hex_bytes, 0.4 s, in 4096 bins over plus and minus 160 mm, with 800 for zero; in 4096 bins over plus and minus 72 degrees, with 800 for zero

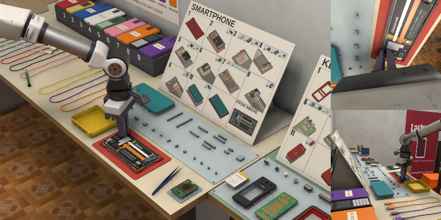R -163 923 1272, 0 100 0, -37 0 -93, 8. Camera 949, -3 56 83, 100 5 0

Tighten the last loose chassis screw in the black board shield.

802800810800800800F4B
